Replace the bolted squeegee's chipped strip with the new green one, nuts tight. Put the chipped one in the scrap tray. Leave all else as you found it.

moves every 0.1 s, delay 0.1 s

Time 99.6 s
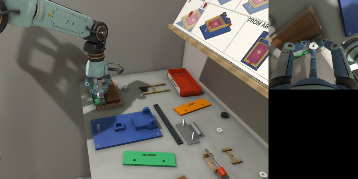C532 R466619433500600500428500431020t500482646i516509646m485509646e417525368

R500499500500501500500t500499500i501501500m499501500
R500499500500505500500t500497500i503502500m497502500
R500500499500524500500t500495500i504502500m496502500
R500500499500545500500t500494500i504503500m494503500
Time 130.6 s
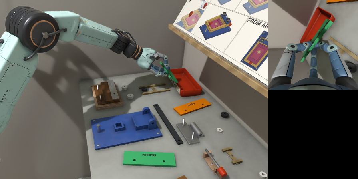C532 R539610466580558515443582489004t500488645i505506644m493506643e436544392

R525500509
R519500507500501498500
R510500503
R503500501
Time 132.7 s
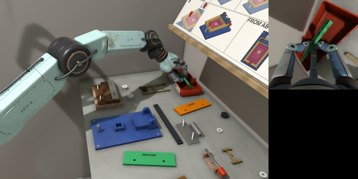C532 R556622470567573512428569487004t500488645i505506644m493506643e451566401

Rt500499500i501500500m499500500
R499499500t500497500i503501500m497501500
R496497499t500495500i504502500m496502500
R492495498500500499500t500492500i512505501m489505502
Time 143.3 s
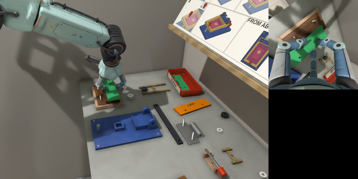C532 R476612441487587547575477562039t500470646i520512645m476516646e418524364

R493500502
R485500504499501500500
R480500504
R480501504500501501500
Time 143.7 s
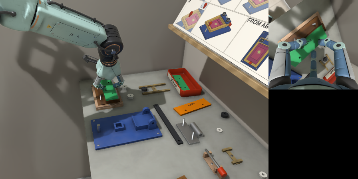C532 R472612443488588547575477562039t500470646i520512645m476516646e415523363

R479501504
R480501505
R485503503
R490504502
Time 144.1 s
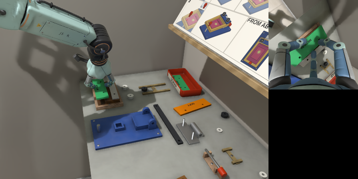C532 R463613445488587547576478561039t500470646i520512645m476516646e412522360

R495502501
hold
hold
hold
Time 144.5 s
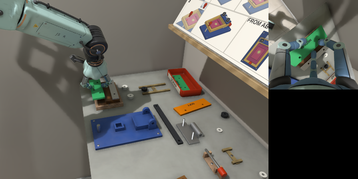C532 R461614445487587547576478561039t500470646i520512645m476516646e411522360

R501501500500501501500
R501504500
R500504500
R499503501
R499501500
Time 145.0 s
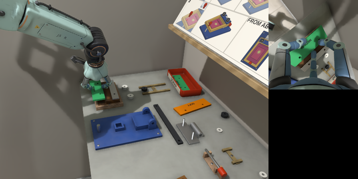C532 R461615445487587547577479561039t500470646i520512645m476516646e412522361

R500501499
Rm504496498
R501500500500500499500
hold
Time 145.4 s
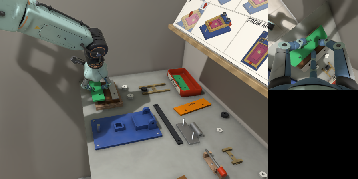C532 R461616445487587547577478561039t500470646i520512645m476516646e412522361

R500500501
R500501501
R500503500
R500504499
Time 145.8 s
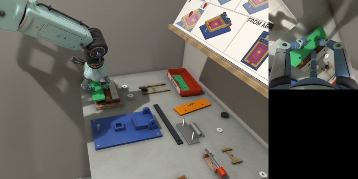C532 R461616445488587547576478561039t500470646i520512645m476516646e412522361

R500505500
R500506500
R499506500
hold
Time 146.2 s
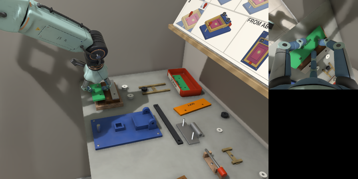C532 R461618445488587547576478561039t500470646i520512645m476516646e413523362

R500502500
R500500500500500500500
hold
hold
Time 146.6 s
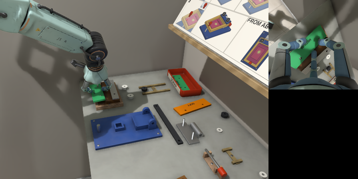C532 R461618445488587547576478561039t500470646i520512645m477516645e413522361

hold
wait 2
R500500500504501503500t500504499i501500500m501496499
R501500499508502505500t500499500i506503501m497499501
R501499499506501504500t500494500i511506502m492502501
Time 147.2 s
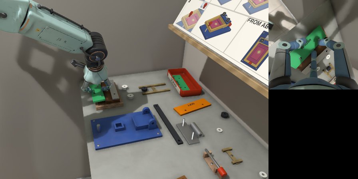C532 R461618445486585551578477559039t500470646i521512645m477516645e413522361

R500498500t500492501i511506502m490503502
R500496500t500493500m489504501
R500493500m489504501
R500491500500500501500t500499500i502501500m492503501
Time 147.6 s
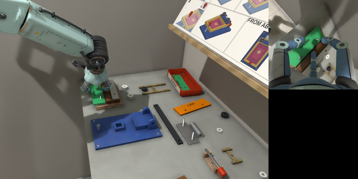C532 R461617445485583554578477558057t500462647i531518647m469518646e412522361

R499489500m498501500
R496492499m502499500
R492496498
R491500497
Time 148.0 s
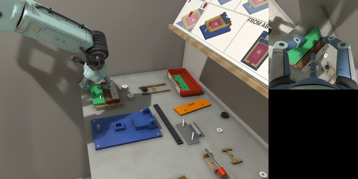C532 R461613445484583554579477558062t500462647i533519647m465520647e411522360

R492502498
R495503499
R498503500
R499502500499500501500
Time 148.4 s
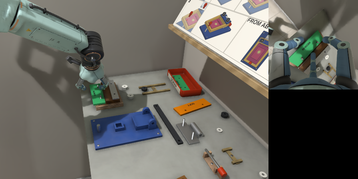C532 R457614444484583554579477557060t500462647i533519647m467519647e409521358

hold
R500500500500500500500
hold
hold
R500502500
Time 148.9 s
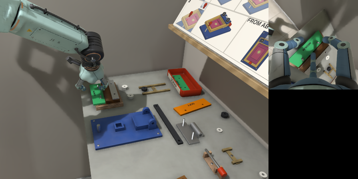C532 R457614444484583554579478558060t500462647i533519647m467519647e409521358

R500505500
R500506500
R500506500
R500505500
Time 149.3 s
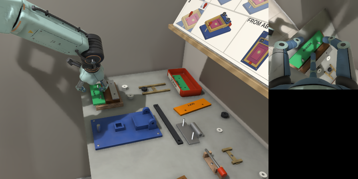C532 R457616444484583554579478558060t500462647i533519647m467519647e410521359

R500505500
R500506500
R500506500
R500505500
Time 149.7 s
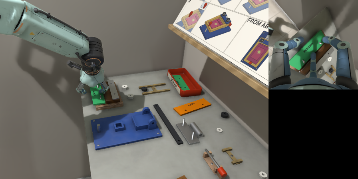C532 R457618444484583554579478558060t500462647i533519647m468519646e411522360

R500505500
R500499501m497500501
Rm495500502
hold
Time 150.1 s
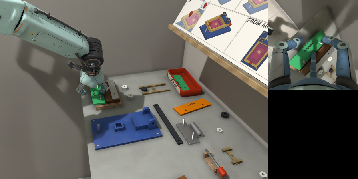C532 R457618444484583554579478558059t500462647i533519647m469519646e411522360

hold
R500501500
hold
R501496501498500500500m496500500
R503487502493499499500
R505480503489499497500m499500500
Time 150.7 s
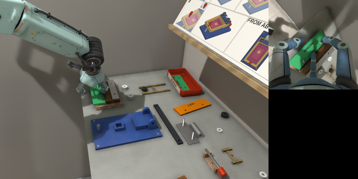C532 R458617444484584551579479558060t500462647i533519647m466519647e411522360

R507476503486500495500m501500500
R506480502489501495500
R503491501495501498500
Rm501500500
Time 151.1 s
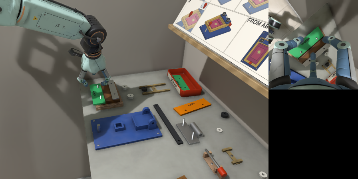C532 R460609445489592537578485561060t500462647i533519647m466519647e411522360

hold
R500500500
Rt500498501i502501501m499501501
Rt500487503i511507503m489506503
Rt500473503i525514503m476514503
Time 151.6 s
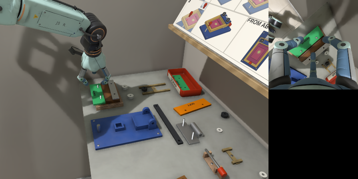C532 R460608445489592536578485561066t500459648i535520648m465520648e411522360

Rt500466501i533519500m467519500
Rt500471498i529516497m472517497
Rt500480496
Rt500490497
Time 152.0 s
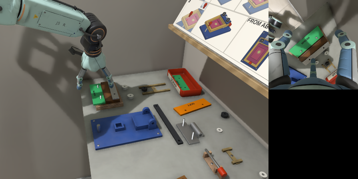C532 R460608445489592537578485561136t500425649i567538648m434538649e411522360

hold
hold
hold
R504501501497502500500t500513501i490495500m509494500
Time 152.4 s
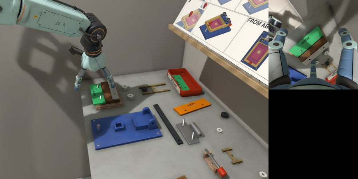C532 R460608445489592537578485561142t500418646i571540647m430541647e411522360

R509501502494505501500t500513500m510494500
R511502503494506501500t500512500i491495500
R511502502494506500500t500506499i492495499m508495499
R510501502494505500500t500505499i491495499m509495499
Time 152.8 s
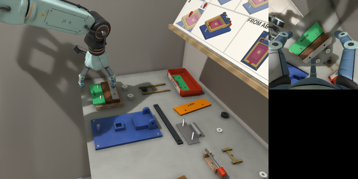C532 R464609445490595529583492556121t500432647i560534647m441534647e415523364

R510501502494505500500t500505500i491495500m509495500
R510502502494506500500t500506500i490494500m510494500
R510502502494506500500t500507500i489494500m510494500
R510502503494506499500t500508500i490494500m510494500
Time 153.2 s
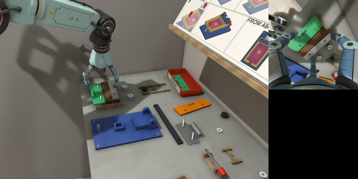C532 R468610446492597522587496550102t500438647i550529647m451529647e417525367

R510502503494507499500t500508500i490494499m510494499
R511502503494507499500t500508500i490494495m510494495
R511502502494507499500t500508500i490494491m510494491
R510502502494507498500t500508500i488493487m512493487
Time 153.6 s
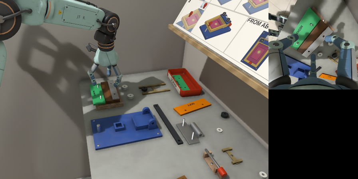C532 R474611447495599512592500540072t500449647i535520643m465520643e422528373

R510502502494507498500t500511495i491495490m509495490
R510502503495507498500t500512492i496498494m504498494
R509504502495506498500t500512489i498499498m502499498
R508506501495506498500t500511492i498499499m502499499
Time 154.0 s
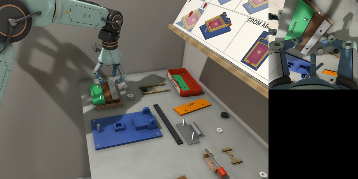C532 R478612447498600504595501530050t500463639i527516633m473516633e425531378

R507508502496505498500t500506499i495497498m505497498
R504509501t500499500i499500500m501500500
R502510500499501499500t500500497
R501509500t500502496i502501501m498501501
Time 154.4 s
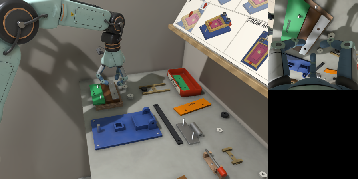C532 R480616447500600500597500526044t500467636i525514632m475514632e427533380

R500509500t500502499i498498499m502498499
R499506500t500500501i501500500m499500500
Rt500501499i498499499m502499499
R500500500i502501501m498501501
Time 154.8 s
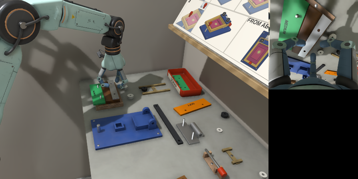C532 R480619447500600500597500525043t500469634i525514632m475514632e427533381

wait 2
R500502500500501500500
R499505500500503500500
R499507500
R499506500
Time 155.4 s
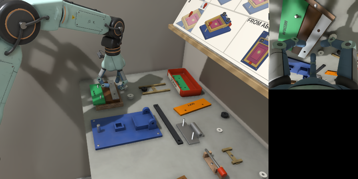C532 R480620447500600500597500523044t500470633i526515633m474515633e427533381

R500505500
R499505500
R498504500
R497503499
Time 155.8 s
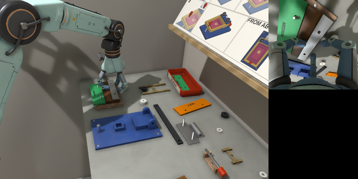C532 R480622447500600500597500523044t500470633i526515633m474515633e427533381

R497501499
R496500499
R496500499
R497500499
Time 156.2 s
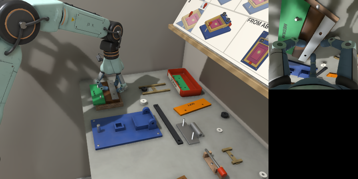C532 R478623447500600500597500523044t500470633i526515633m474515633e427533381

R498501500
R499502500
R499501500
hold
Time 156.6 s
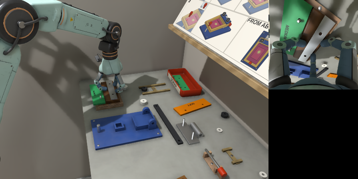C532 R477624447500600500597500523044t500470633i526515633m474515633e426533381

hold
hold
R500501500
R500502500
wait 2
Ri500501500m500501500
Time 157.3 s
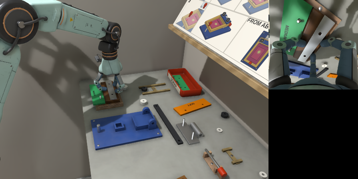C532 R477624447500600500597500523044t500470632i526514632m474514633e426532381

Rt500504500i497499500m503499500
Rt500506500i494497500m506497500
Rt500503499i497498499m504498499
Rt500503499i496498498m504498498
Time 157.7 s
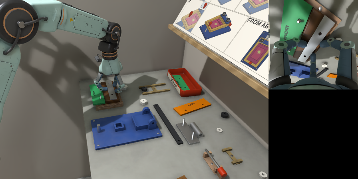C532 R477624447500600500597500523036t500474632i522513632m478513632e426533381

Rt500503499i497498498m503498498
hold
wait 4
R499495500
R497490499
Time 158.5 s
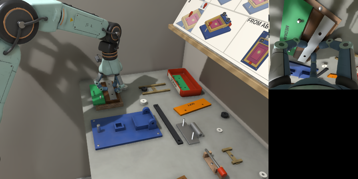C532 R477624447500600500597500523033t500474632i520513631m480513631e426533381

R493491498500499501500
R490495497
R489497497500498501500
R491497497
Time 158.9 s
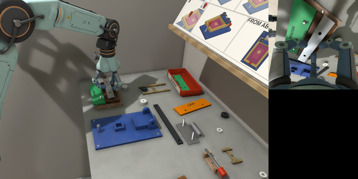C532 R474621446499600500597501524033t500474632i520513631m480513631e425531379

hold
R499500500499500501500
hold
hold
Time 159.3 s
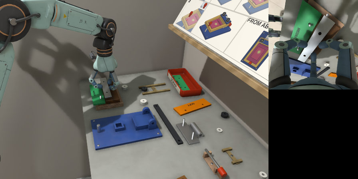C532 R472620445498600499597502525033t500474632i520513631m480513631e424530378

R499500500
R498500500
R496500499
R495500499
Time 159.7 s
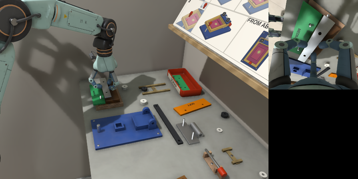C532 R471620445498600499597502525033t500474632i520513631m480513631e424530378

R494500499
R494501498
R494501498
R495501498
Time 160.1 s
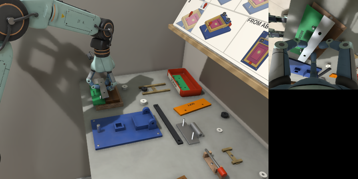C532 R469620445498600499597502525033t500474632i520513631m480513631e422529377

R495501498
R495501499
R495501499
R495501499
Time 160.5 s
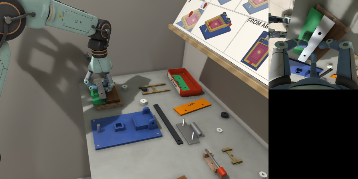C532 R466621444498600499597502525033t500474632i520513631m480513631e421529376

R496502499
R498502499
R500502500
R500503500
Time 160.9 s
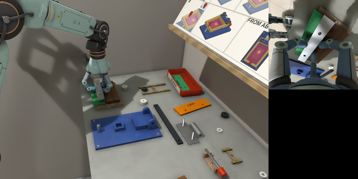C532 R465622444498600499597502525033t500474632i520513631m480513631e421528375

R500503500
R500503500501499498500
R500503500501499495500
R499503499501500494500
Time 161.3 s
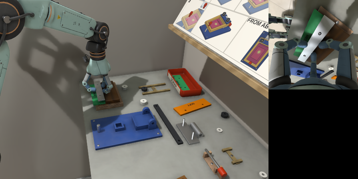C532 R465623444500600500597500526033t500474632i520513631m480513631e420528375

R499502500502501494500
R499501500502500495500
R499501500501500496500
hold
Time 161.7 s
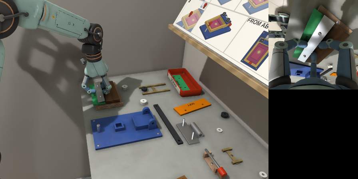C532 R465624444509600502596491526033t500475632i520513631m480513631e418527373

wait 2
Rt500503499i499498500
Rt500500499i501499500m499499500
R500494500500500502500t500497500i505501501m495501501
R501487500500500503500t500495500i506502501m494502501
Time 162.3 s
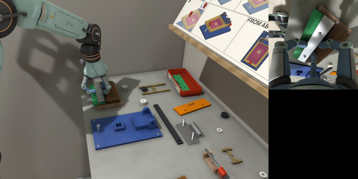C532 R465624444510600502596490525033t500475633i520513631m480513631e418527373

R501483500499500504500
R500483500499500504500m497502501
R500483500499500504500
R500483500499500504500
